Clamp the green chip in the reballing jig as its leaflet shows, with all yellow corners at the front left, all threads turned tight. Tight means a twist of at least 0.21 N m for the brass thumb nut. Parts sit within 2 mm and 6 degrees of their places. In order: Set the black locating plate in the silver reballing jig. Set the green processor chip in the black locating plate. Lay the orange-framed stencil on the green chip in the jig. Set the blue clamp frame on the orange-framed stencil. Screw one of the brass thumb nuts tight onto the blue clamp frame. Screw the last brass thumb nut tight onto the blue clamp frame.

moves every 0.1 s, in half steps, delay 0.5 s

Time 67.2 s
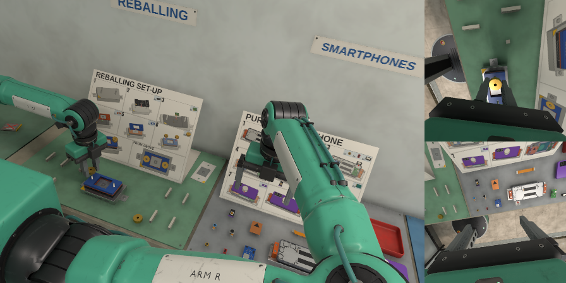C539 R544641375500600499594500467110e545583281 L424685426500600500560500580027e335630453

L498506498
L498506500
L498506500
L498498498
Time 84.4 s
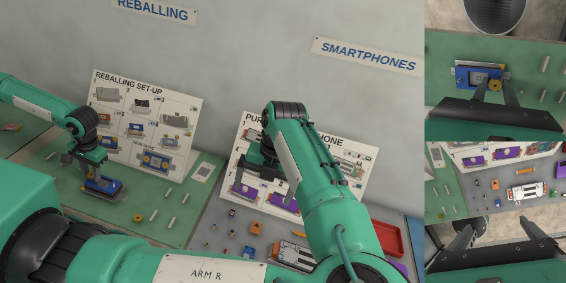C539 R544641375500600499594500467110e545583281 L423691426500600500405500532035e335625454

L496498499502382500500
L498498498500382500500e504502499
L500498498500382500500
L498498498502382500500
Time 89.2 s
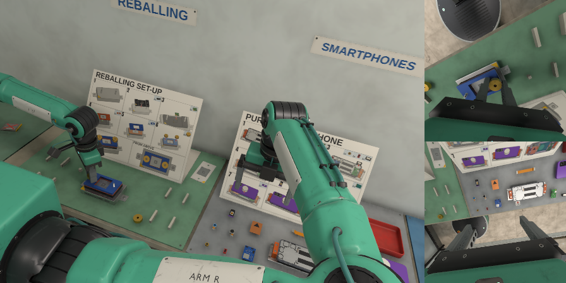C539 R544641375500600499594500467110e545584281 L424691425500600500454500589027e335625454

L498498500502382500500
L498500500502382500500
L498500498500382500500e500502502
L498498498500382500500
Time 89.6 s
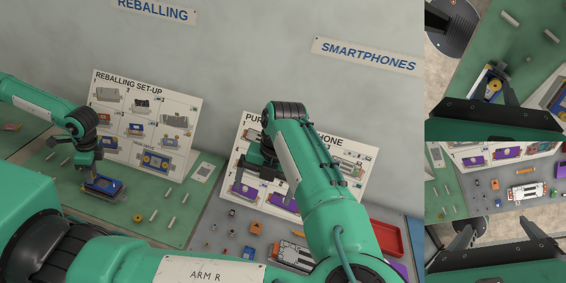C539 R544642375500600499594500467110e545583281 L424691425500600500486500599035e335625454

L498496498500380500500
L498498498502382498500
L498500498502384498500
L498498498500384500500
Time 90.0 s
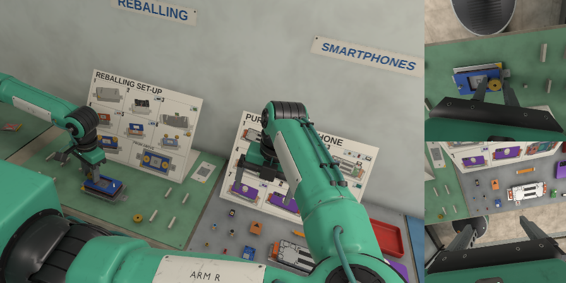C539 R544641375500600499594500467110e545583281 L423691426500600500414500551035e335626454

L498498500500382500500
L498500498500382500500e500506500
L498500498502382500500
L498498498502382500500
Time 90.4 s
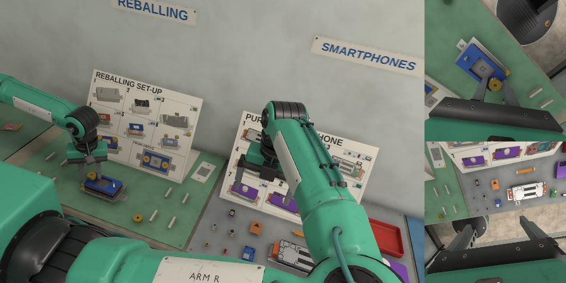C539 R544641375500600499594500467110e545584281 L424691426500600500406500465035e335627454

L498498498502380498500
L496498501500380498500e498508498
L496498499500382500500
L498500498500384500500
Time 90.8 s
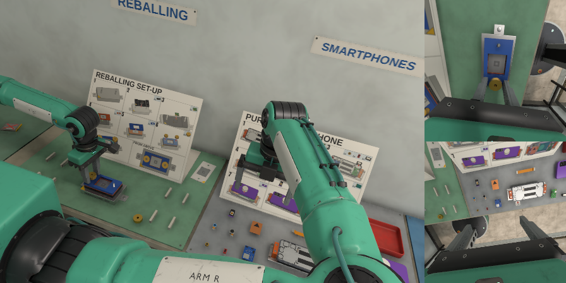C539 R544641375500600499594500467110e545584281 L424691426500600500467500406035e335628454

L500500498502384500500
L498498500502382500500e504506499
L498498498500382500500
L498498498500384500500
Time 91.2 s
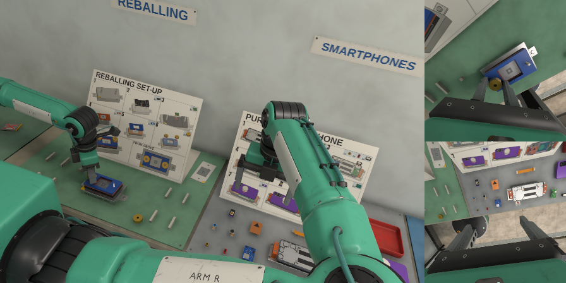C539 R544641375500600499594500467110e545584281 L424691426500600500544500410035e334630453

L498498498500382500500
L498500498500382500500e500506500
L496500501502414500500
L498498500502460500500
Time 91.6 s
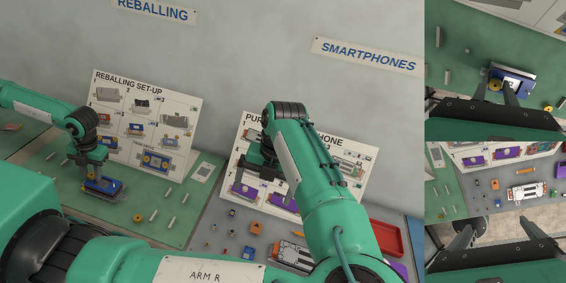C539 R544642375500600499594500467110e545584281 L424691426500600500599500489035e334632453

L498498498
hold
L498498498500502500481
L498498498500532500500
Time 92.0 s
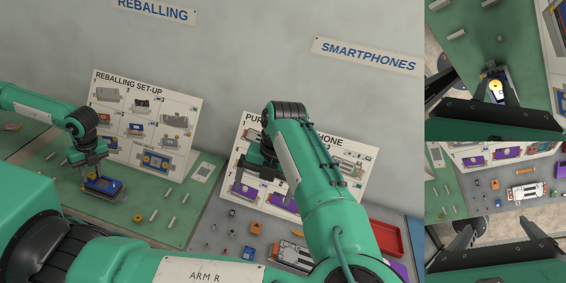C539 R544641375500600499594500467110e545584281 L424691425500600500572500570035e334634453

L498498498500580500500
L498498498498608500500
L498498498498618500500
L498498498500620500500e502484502
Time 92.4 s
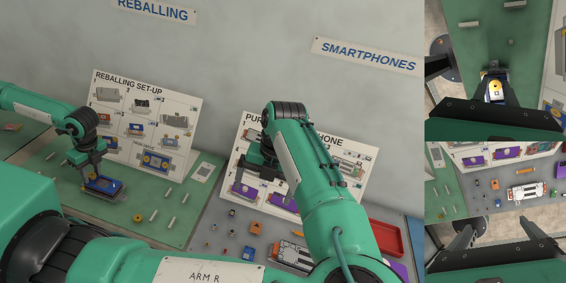C539 R544641375500600499594500467110e545584281 L423691426500600500558500581035e334634453

L498498498500618500500
L496498499500618500500
L496498499500618500500
L496498499500618500500
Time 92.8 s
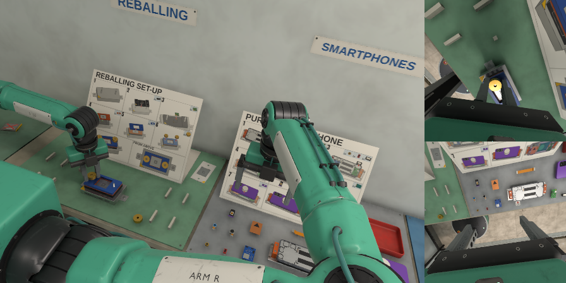C539 R544641375500600499594500467110e545584281 L424691426500600500590500544027e334634453

L496498499500618500500e504490499
L496498499500618500500
L496498499500618502500
L496498499500618502500
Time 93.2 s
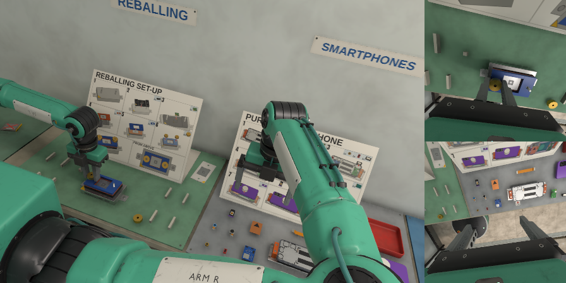C539 R544642375500600499594500467110e545584281 L424691426500600500591500458027e334631453

L496498499500620500500
L496498499498618500500e504490499
L496498499500618502500
L496498499500618500500
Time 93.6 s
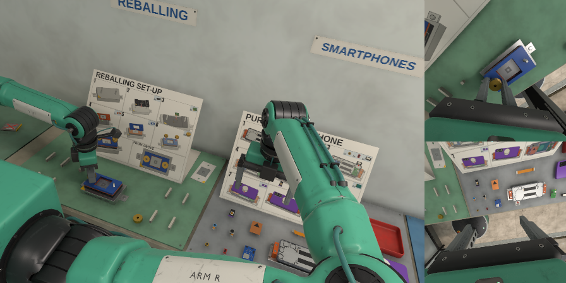C539 R544641375500600500594500467110e545583281 L424691426501600500523500403027e334629453

L496498501500618500500
L496498501500618502500
L496498501500618502500
L496498501500618502500
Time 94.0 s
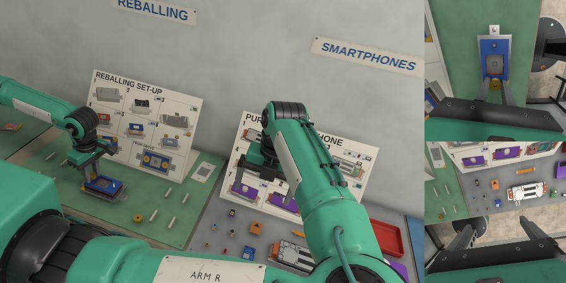C539 R544641375500600499594500467110e545583281 L424691425501600500439500421027e335628453

L496498501500618502500e504490501
L496498501500618502500
L498498500500618502500
L498498500500620500500
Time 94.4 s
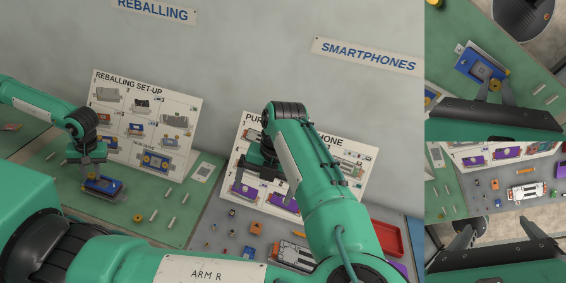C539 R544642375500600499594500467110e545583281 L424691425501600500401501486027e335627454

L498498498500618500510e506492499
L498498498500556500509
L498498498500462500500
L498498500500400500500
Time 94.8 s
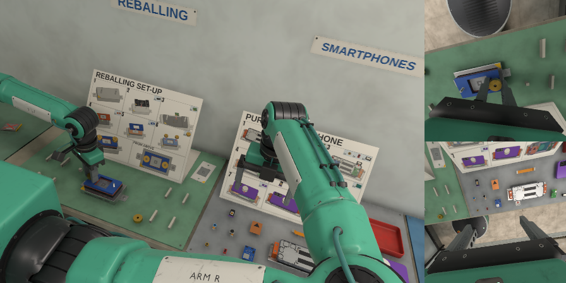C539 R544642375500600499594500467110e545584281 L424691425501600500435500576027e335625454

L498500498500384500500
L498498498502382500500
L498498498502382500500e502498502
L498498498500380500500
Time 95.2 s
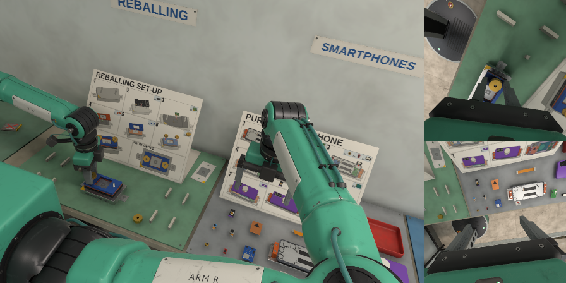C539 R544642375500600499594500467110e545584281 L423691425500600500502500600037e335624454

L498500498500382500500
L498500498500382500500
L498498500502382498500
L498498500502382498500
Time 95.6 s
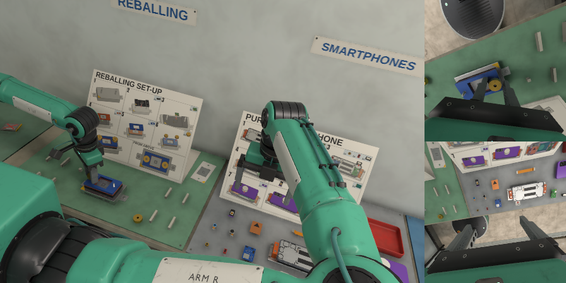C539 R544641375500600499594500467110e545584281 L423691426500600500429500570036e335626454

L496498499500382500500e498504500
L498498498500382500500
L498498498500380500500
L498500498500382500500
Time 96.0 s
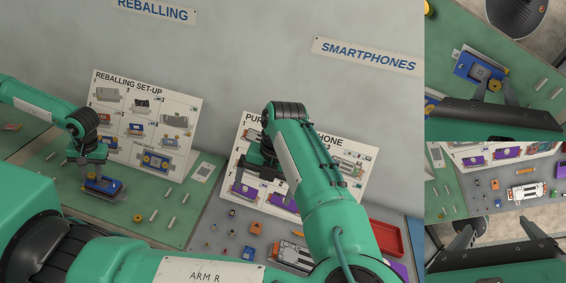C539 R544642375500600499594500467110e545584281 L424691425500600500401500488036e335627454

L498500498502382500500
L498498498502382500500e500506500
L498498498502382500500
L498498500502382500500
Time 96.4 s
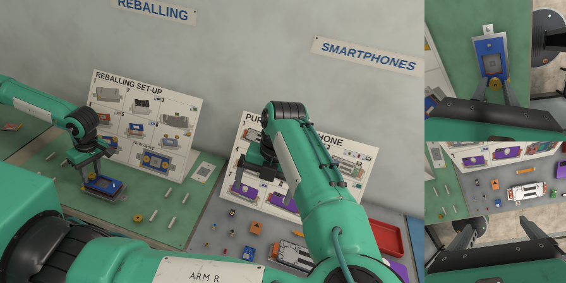C539 R544642375500600499594500467110e545584281 L423691426500600500447500415036e335628454

L498500498500382500500
L498498498500382498500e498504500
L498498498502380500500
L498498498500382500500
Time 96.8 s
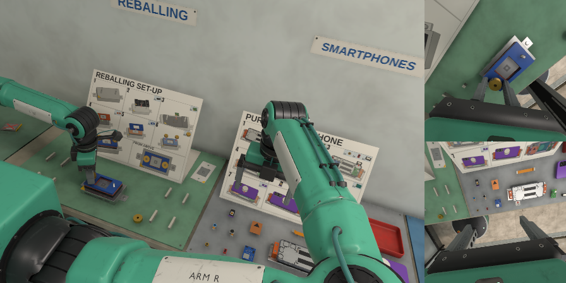C539 R544641375500600499594500467110e545584281 L423691425500600500532500405036e335630453

L498498498500382500500
L496500501500384500500
L498498500502384500500
L498498498500412500500
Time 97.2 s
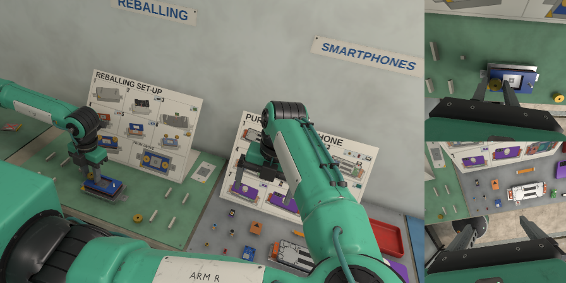C539 R544642375500600499594500467110e545584281 L424691426500600500594500466036e334632453

L497500496500460500500
hold
hold
L498498500500508500481
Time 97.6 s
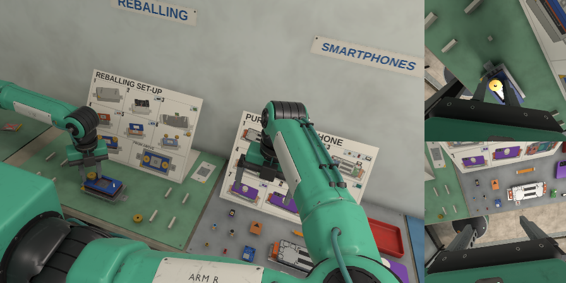C539 R544641375500600499594500467110e545584281 L423691425500600500591500542036e334634453

L498498500500550500500
L498498498500594500500e504488499
L498498498500614500500
L498498498500618500500
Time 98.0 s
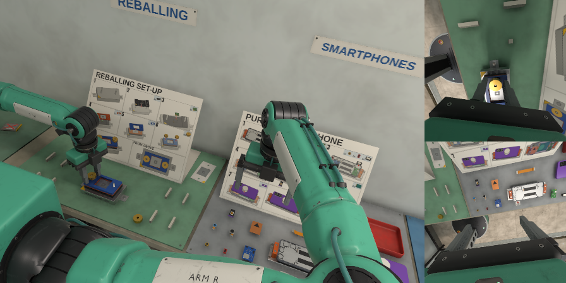C539 R544641375500600499594500467110e545584281 L423691425500600500559500581036e334635453

L498498498500618500500
L498498498498618500500
L496498499498618500500e500484502
L496498499500620500500
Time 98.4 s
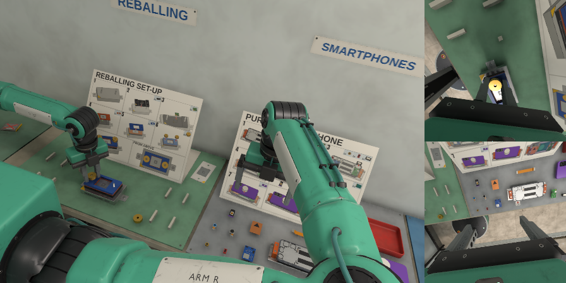C539 R544641375500600499594500467110e545584281 L424691426500600500584500555027e334634453

L496498499500618500500
L496498499500618500500
L496498499500618500500
L496498499500620500500e504490499
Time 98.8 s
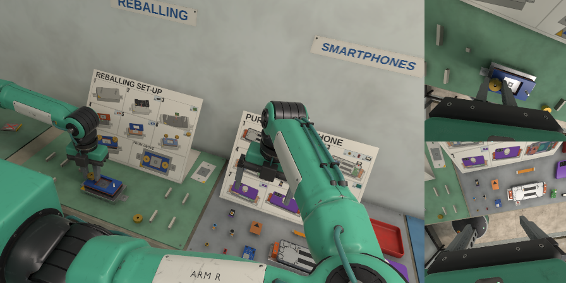C539 R544642375500600499594500467110e545583281 L424691426500600500598500480027e334632453

L496498499500618500500
L496498499500618500500
L496498499500620500500
L498498498498614500500
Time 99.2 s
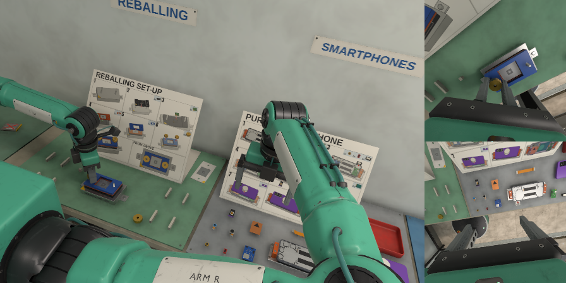C539 R544641375500600499594500467110e545584281 L424691426500600500536500407027e335630453

L498498498500586500500
L498498498500492500500
L498498498500460500500
hold
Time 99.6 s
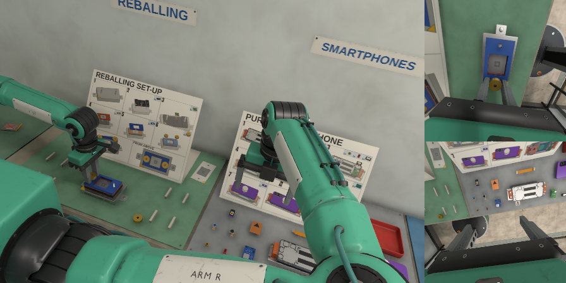C539 R544641375500600499594500467110e545583281 L424691425500600500460500408028e335628453

hold
hold
L498498498500512500500
L498498498500524500500
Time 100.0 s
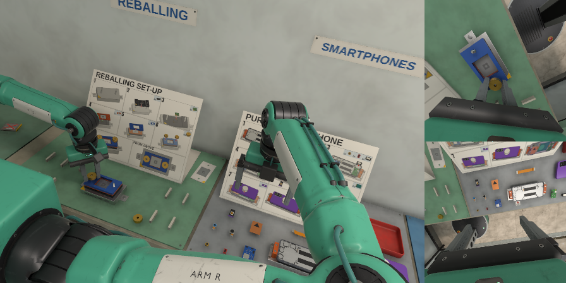C539 R544641375500600499594500467110e545583281 L424691426500600500417500445027e335628453

L498498498500520500500
hold
hold
L498498498500504500511
hold
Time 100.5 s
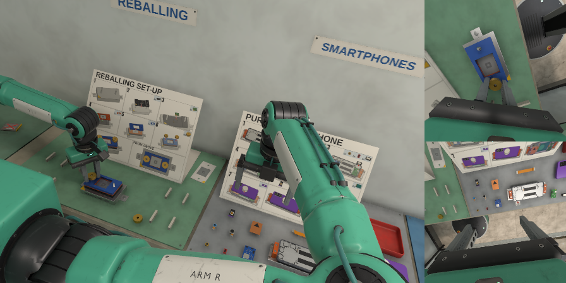C539 R544641375500600499594500467110e545583281 L424691426500600500419500441027e335628453

hold
hold
hold
hold
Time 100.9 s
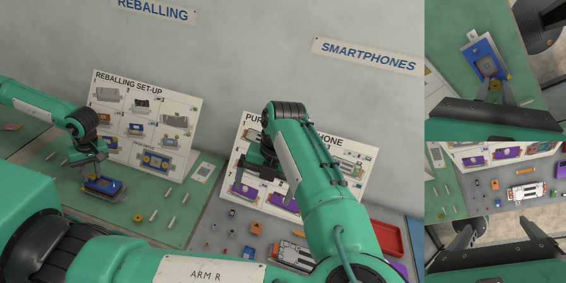C539 R544641375500600499594500467110e545583281 L424691426500600500415500447027e335628453

L498486498
L498468498
L498442498502498500500
L499424496500496500500
L512428488500484500500e520454499
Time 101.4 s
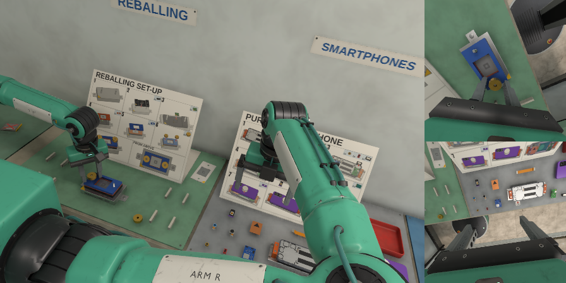C539 R544641375500600499594500467110e545583281 L424691426500600500414500449038e335628453

L529450475500468500506
L551484460500448500500
L567514449500430500500
L578536442500418498500
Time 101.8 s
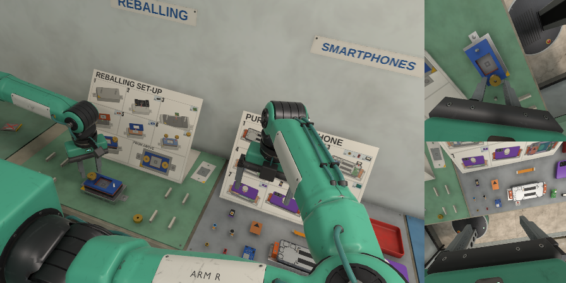C539 R544641375500600499594500467110e545583281 L424685426500600500414500448038e335625454

L583542435502412498500
L583544435502412500500
L583542437500412498500
L576542442500418498500
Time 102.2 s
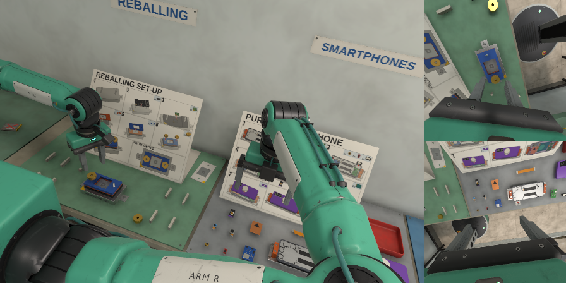C539 R544641375500600499594500467110e545584281 L430674421500600500429500429044e343617453

L565542448502430498500
L547536463502448498500
L529530475500468498500
L511518490500484498500
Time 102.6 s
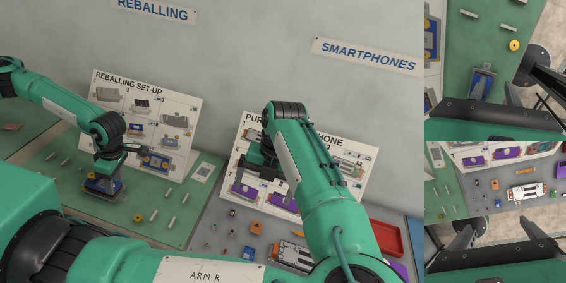C539 R544641375500600499594500467110e545584281 L448683407499600500485500401044e366621451

hold
hold
hold
Re505492503 L499506496
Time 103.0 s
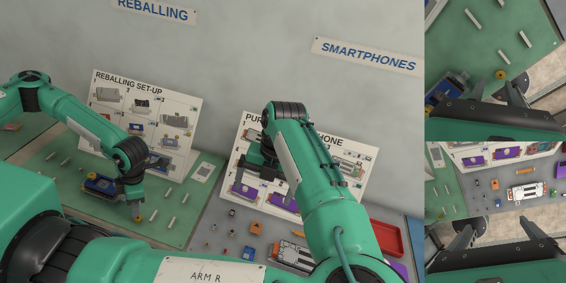C539 R544642375500600499594500467110e545583282 L463692396500600500537500407044e384627444

L499514496
L497522496500502500500
L498526498
L500520498
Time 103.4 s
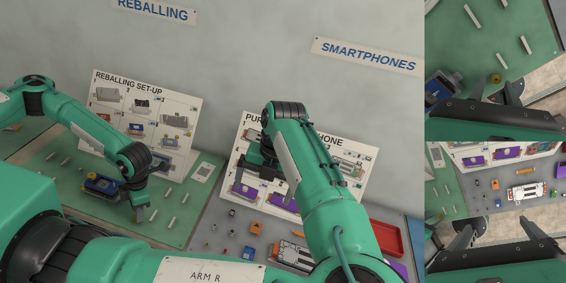C539 R544641375500600499594500467110e545583282 L465695395500600500543500410044e385629444

L498514498
hold
hold
L498498500500500498472
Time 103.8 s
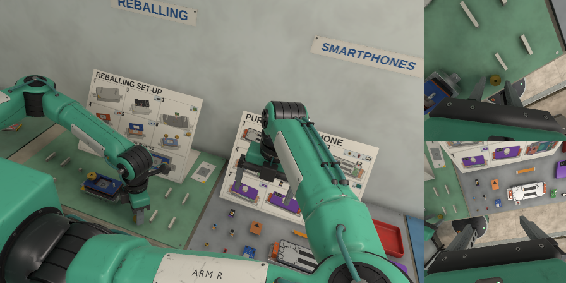C539 R544642375500600499594500467110e545582282 L465698395500600500542500409044e386630443

hold
hold
hold
hold
